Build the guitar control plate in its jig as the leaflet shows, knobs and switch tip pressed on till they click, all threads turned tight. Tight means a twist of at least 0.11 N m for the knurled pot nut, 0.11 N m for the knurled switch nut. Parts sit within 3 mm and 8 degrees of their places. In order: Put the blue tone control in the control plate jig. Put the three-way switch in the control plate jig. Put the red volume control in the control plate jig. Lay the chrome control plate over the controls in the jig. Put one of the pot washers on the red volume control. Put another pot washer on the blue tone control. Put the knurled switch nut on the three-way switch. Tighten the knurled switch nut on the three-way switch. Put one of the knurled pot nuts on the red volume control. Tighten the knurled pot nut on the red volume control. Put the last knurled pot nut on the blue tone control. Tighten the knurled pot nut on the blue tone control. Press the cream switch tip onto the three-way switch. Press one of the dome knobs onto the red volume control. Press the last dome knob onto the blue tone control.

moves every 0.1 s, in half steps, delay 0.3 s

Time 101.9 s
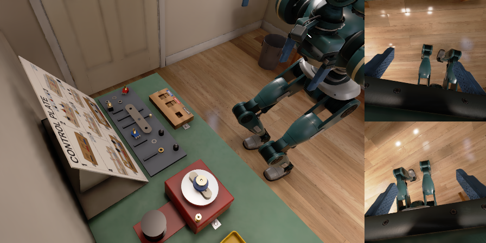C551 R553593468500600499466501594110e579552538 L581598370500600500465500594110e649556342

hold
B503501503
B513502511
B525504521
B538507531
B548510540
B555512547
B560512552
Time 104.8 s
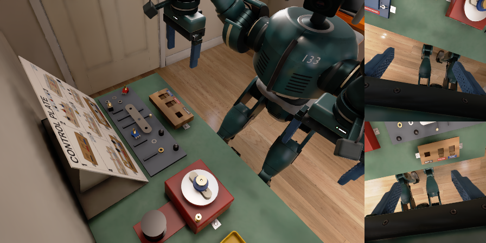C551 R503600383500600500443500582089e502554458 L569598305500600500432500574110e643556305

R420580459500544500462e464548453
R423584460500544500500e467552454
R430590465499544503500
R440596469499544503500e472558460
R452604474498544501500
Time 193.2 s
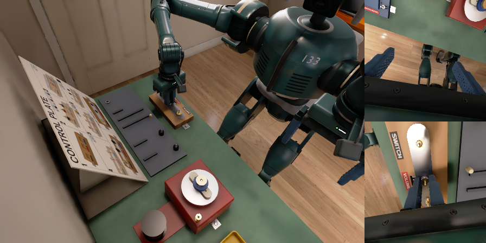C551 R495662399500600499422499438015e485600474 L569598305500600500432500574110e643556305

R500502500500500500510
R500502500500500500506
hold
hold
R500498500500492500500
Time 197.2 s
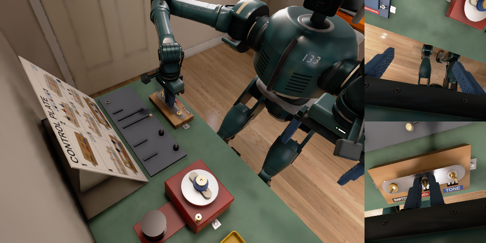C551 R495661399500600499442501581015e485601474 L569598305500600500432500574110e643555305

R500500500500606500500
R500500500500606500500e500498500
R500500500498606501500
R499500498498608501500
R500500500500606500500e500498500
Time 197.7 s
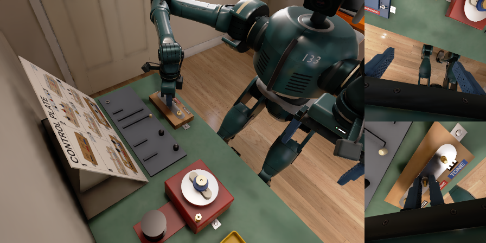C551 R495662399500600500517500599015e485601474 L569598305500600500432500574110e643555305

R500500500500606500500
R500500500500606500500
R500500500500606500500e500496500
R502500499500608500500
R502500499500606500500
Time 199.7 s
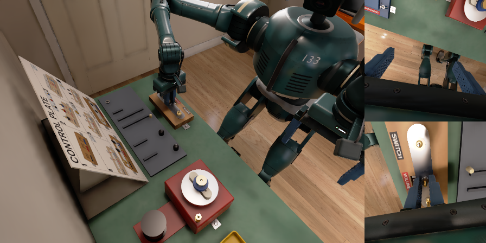C551 R495662399500600500422500438015e485599474 L569598305500600500432500574110e643556305

R500500500500500500510
R500500500500500500506
R500500500500494500500
R500500500500456500500
R500500500500416500500
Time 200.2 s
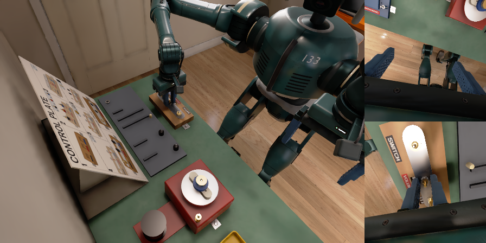C551 R495662399500600500419500441025e485600474 L569598305500600500432500574110e643556305

R500500500500398500500
R500500500502394499500
R500500500502394499500e499496498
R500500500500394500500
R500500500500394500500
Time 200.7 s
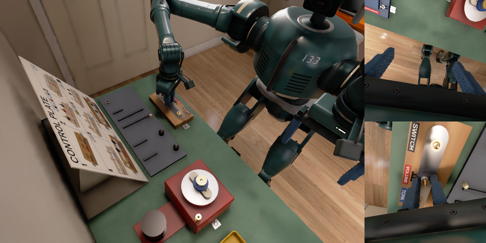C551 R495662399500600500467500406021e485600474 L569598305500600500432500574110e643556305

R500502500500394500500
R499500498500394500500e500498500
R500500500500394500500
R500500500500394500500
R500500500502394499500
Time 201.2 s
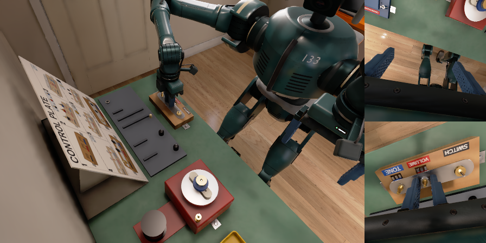C551 R495662399500600500560500420021e485601474 L569598305500600500432500574110e643556305

R500500500502394499500e499498498
R500500500500394500500
R500500500499394498500
R500500500499394498500
R500500500500394500500e501496502
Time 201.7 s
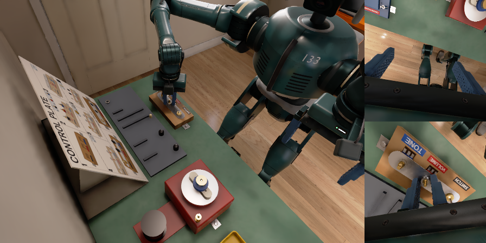C551 R495662399500600500600500505021e485601474 L569598305500600500432500574110e643556305

R500500500500394500500
R502500499500394500500
R500500500500394500500
R500500500500392500500
R500500500500394500500e500498500
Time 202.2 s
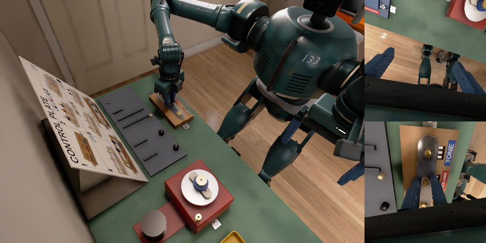C551 R495662399500600499551500586021e485601474 L569598305500600500432500574110e643556305

R500500500500394500500
R500500500500400500500
R500500500500438500500
R500500500501476502500
hold
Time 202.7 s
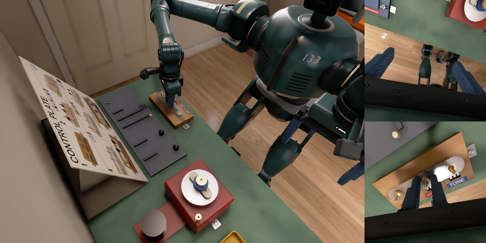C551 R496662399501600499457501590021e485601474 L569598305500600500432500574110e643555305

R500500500500500500479
hold
R500500500
hold
R500500500500508500500
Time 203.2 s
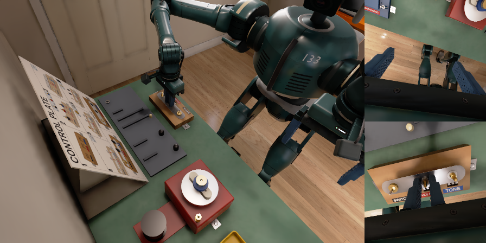C551 R495662399500600499441501581016e485602474 L569598305500600500432500574110e643555305

R500500500500544500500
R500500500500584500500e500496500
R500500500500602500500
R500500500500604500500
R500500500500606500500e500498500
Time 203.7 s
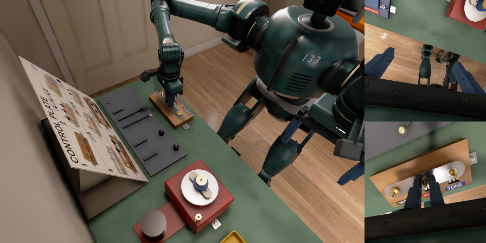C551 R495662399500600499460501592015e485602474 L569598305500600500432500574110e643555305

R500500500500606500500
R500500500500606500500
R502500499500608500500e499498498
R502500499498606501500
R500500500498606501500
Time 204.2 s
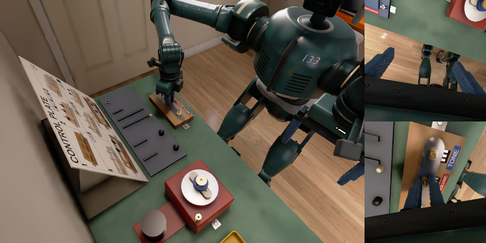C551 R495662399500600500553500585015e485601474 L569598305500600500432500574110e643556305

R500500500500606500500e500496500
R500500500500606500500
R499500498500606500500
R500500500500606500500
R500500500500606500500e500496500
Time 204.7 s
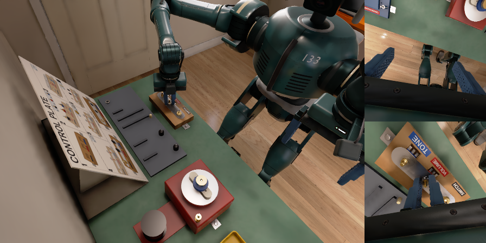C551 R495662399500600500600500503015e485601474 L569599305500600500432500574110e643556305

R500500500498606501500
R500500500498606501500
R502500499500608500500
R500500500500608500500e501492497
R500500500500606500500
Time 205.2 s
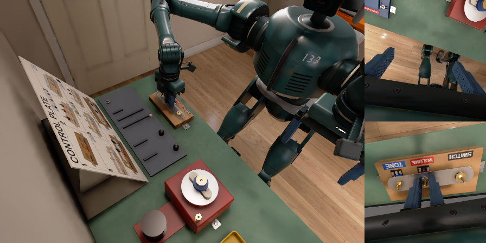C551 R495662399500600499558499419015e485600474 L569598305500600500432500574110e643555305

R500500500500604500500
R500500500500606500500
R500500500500606500500
R500500500500600500500
R500500500500564500500
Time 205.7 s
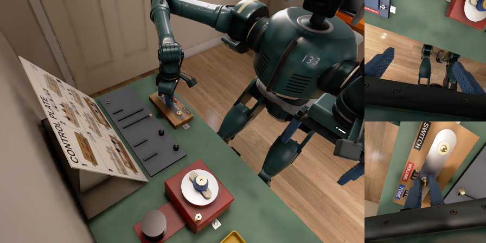C551 R495662399501600499464500407015e485600474 L569598305500600500432500574110e643556305

hold
hold
R500500500500500500500
R500500500500500500510
R500500500500500500506
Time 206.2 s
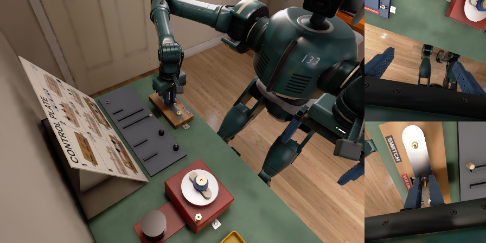C551 R495662399500600499419500441015e485601474 L569598305500600500432500574110e643556305

hold
hold
R500500500500492500500e500494500
R500500500500456500500e500494500
R502500499500418500500
R502500499500398500500
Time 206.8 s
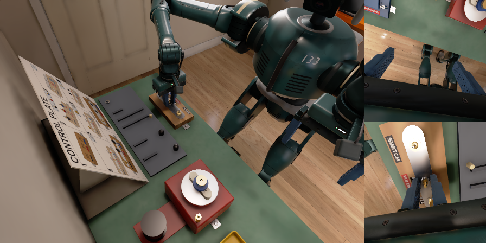C551 R495662399501600499419500441021e485601474 L569598305500600500432500574110e643556305

R500500500500394500500
R500500500500394500500e501494497
R500500500500394500500
R499498498500394500500
R498500501500394500500
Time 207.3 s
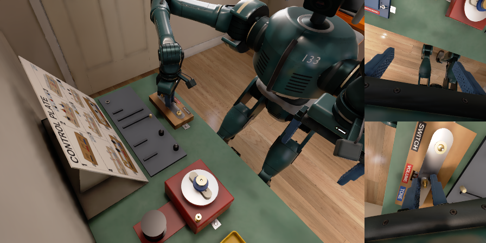C551 R496662399501600499476499403021e485601474 L569598305500600500432500574110e643556305

R498500501500392500500
R500500500500394500500
R500500500500394500500e500496496
R500500500500394500500
R500500500500394500500
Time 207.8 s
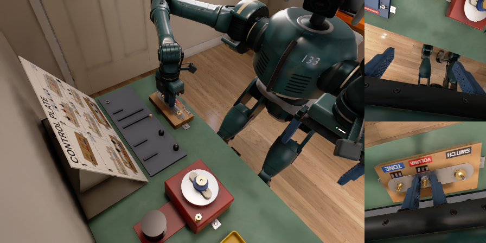C551 R495662399501600499568499426021e485601474 L569598305500600500432500574110e643556305

R500502500500394500500
R500500500500394500500e500500500
R501500502500394500500
R500500500500394500500
R500500500500394500500e501496502
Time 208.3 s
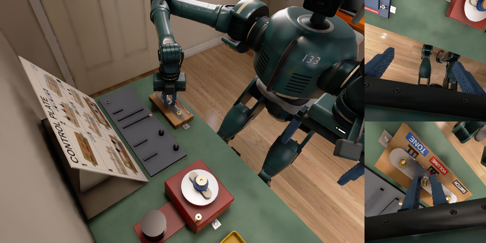C551 R495662399500600499599500515021e485601474 L569598305500600500432500574110e643556305

R500500500500394500500
R502500499500394500500
R500500500502394499500
R500500500502394499500
R500500500500394500500e500500500
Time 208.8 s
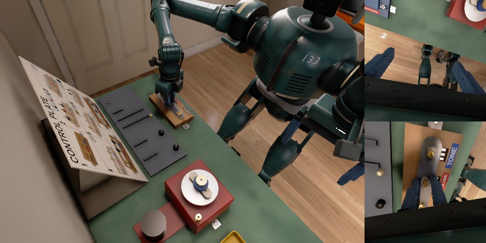C551 R495662399500600499542501591021e485601474 L569599305500600500432500574110e643556305

R500500500500402500500
R500500500500438500500
R500500500500476500500
hold
R500500500500500500479
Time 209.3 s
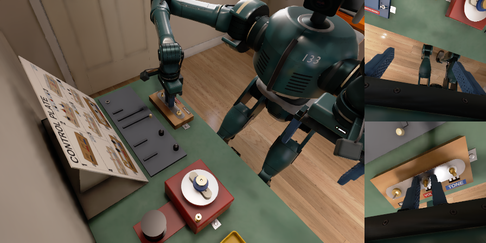C551 R496662399501600499450501587021e485601474 L569598305500600500432500574110e643555305

hold
hold
hold
R500500500500508500500
R500500500500546500500
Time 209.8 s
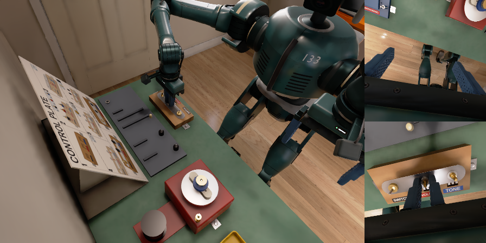C551 R495662399501600499441501581015e485601474 L569598305500600500432500574110e643555305

R500500500500586500500e501492502
R500500500500606500500
R500500500500610500500
R500500500500610500500
R500500500500610500500
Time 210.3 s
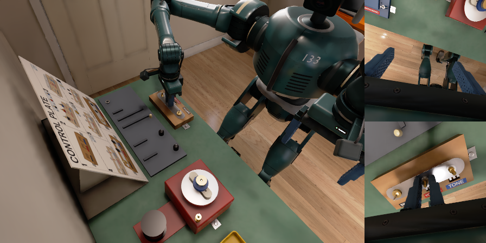C551 R495662399501600499470501595015e485601474 L569599305500600500432500574110e643556305

R500500500500610500500e500498500
R500500500500610500500
R499500498499610503500
R499500498499610503500e500494500
R502500499500610500500
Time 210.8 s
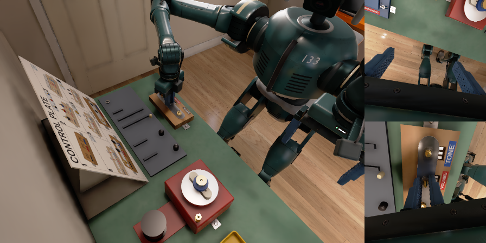C551 R495662399501600500565500576015e485601474 L569598305500600500432500574110e643556305

R502500499499610498500
R502500499500610500500
R500500500500610500500
R500500500500610500500e500498500
R500500500500610500500
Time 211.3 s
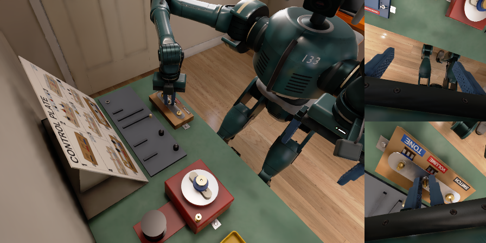C551 R495662399500600500599500485015e485601474 L569598305500600500432500574110e643556305

R500500500500610500500
R500500500500610500500e501494502
R500500500500612500500
R500500500501612502500
R500500500501610502500
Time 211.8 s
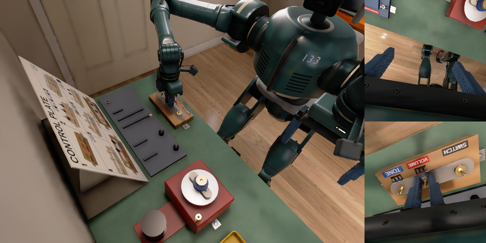C551 R495662399501600500539499408015e485601474 L569598305500600500432500574110e643556305

R500500500500606500500
R499500498500588500500
R499500498500564500500e500492500
R499500498500534500500
hold
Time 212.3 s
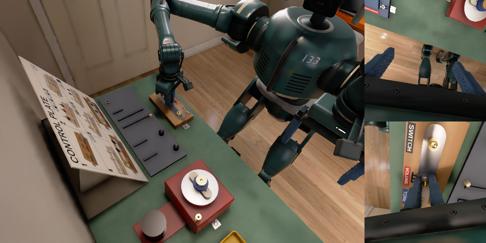C551 R495662399501600500443500418015e485601474 L569598305500600500432500574110e643556305

R500500500
hold
R500500500498504501500
R500500500498514501500
R500500500500528500500
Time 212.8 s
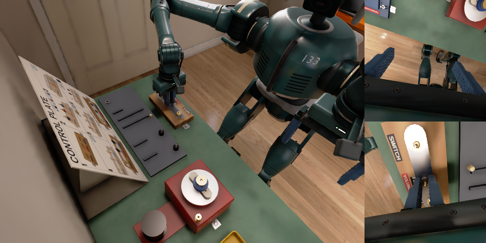C551 R495662399501600500422501438014e485600474 L569598305500600500432500574110e643556305

R499500498500534500500
R499500498500534500500
R499500498500522500500
hold
hold
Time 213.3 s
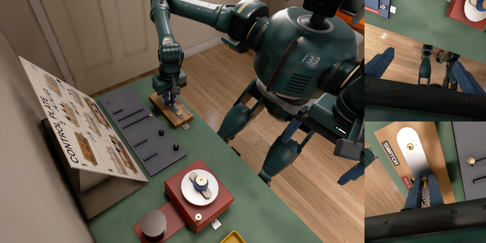C551 R496662399501600500411500454014e485600474 L569598305500600500432500574110e643556305

R499500498498500501510
R499500498498500501509
R500500500
hold
hold
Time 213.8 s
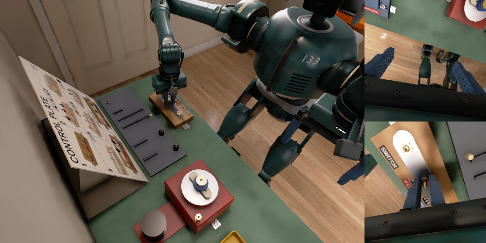C551 R495662399501600499408500460021e485600474 L569598305500600500432500574110e643556305

hold
R500478500502456499504
R496458500502412499500
R468460502500396500500
R436476505500396500500e503494507
R414488506500398500500e503496505
R405494506500400500500e500500500
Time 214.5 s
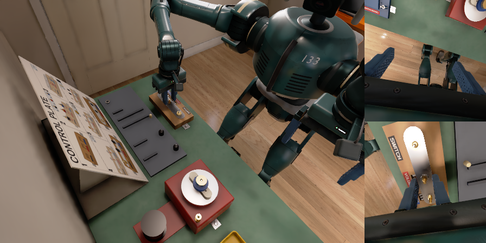C551 R495657399501600500425500434027e485599474 L569598305500600500432500574110e643556305

R400500509500400500500e498504496
R397506508500398500500e496506491
R399510507500398500500e493506481
R401514506500398500500e491502473
R402516505498400501500
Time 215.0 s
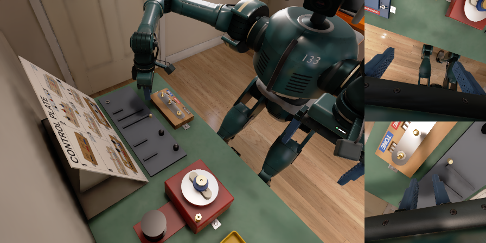C551 R473654400501600500508500400027e486599475 L569598305500600500432500574110e643556305

R402520505498402501500
R410526506499400503500
R428528504499396503500
R452524501498406501500
R476514501500444500500
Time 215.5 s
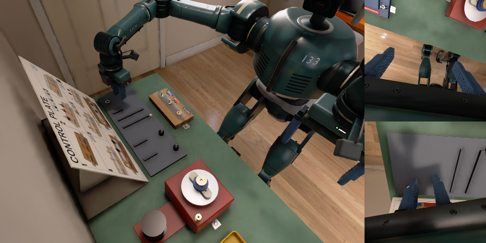C551 R446658402501600500585499447027e483600467 L569598305500600500432500574110e643556305

hold
hold
R500510500499500503494
R500520500
R500522500500500500500
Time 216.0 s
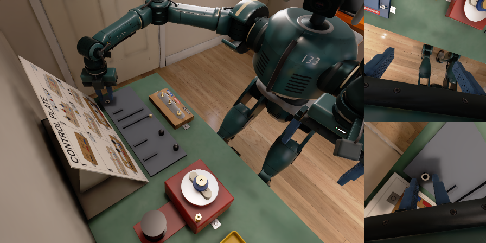C551 R435662403501600500600499507027e482603461 L569598305500600500432500574110e643556305

R500516500
R499510498
R500508500
hold
hold
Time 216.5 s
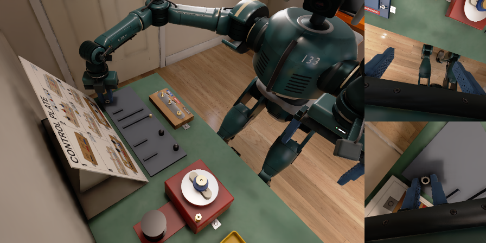C551 R435666403500600500600500507021e482604462 L569598305500600500432500574110e643556305

R500500500500500500479
hold
hold
hold
hold
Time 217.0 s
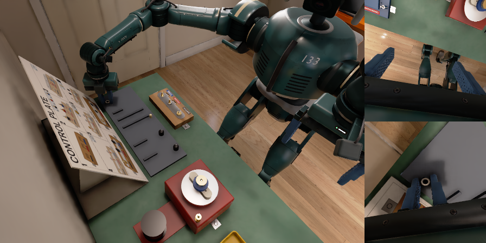C551 R435667403500600499600500507017e482605461 L569598305500600500432500574110e643556305

hold
R500480500500458500500
R504460500500414500500
R528454502500398500500e506478522
R554460507499396498500
R576468510499398498500
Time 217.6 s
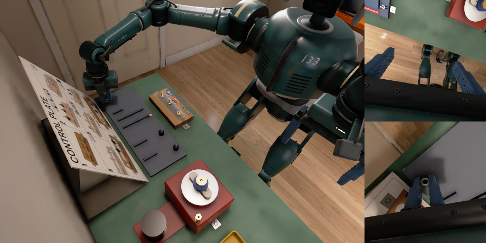C551 R435665403500600499596500527014e482604462 L569598305500600500432500574110e643556305

R588474511499396498500
R594480510500396500500
R596486511502396499500
R596492511502396499500e516500541
R596496511501398497500e515496535
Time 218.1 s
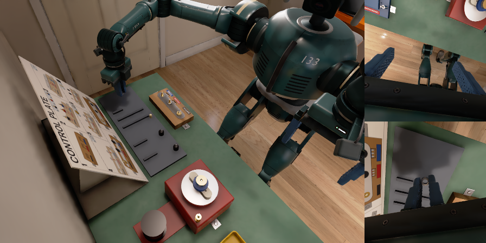C551 R452655405500600499533501594014e485601472 L569598305500600500432500574110e643556306

R598500510501398497500
R595504512501396497500
R576508510501396497500
R554510507499404498500
R530506503500438500500
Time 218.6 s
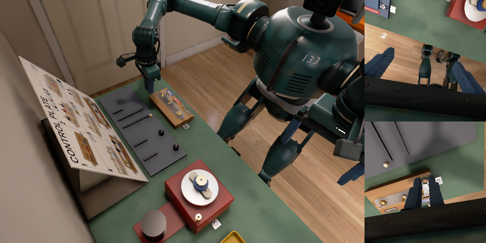C551 R478654408500600499441500581014e488601482 L569599305500600500432500574110e643556305

hold
hold
hold
R500506500
R500512500
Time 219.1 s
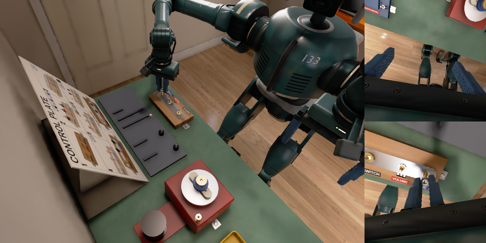C551 R488655409500600499407500537014e490603485 L569598305500600500432500574110e643556305

R500520500
R500524500
R500520500
R500516500
R500512500
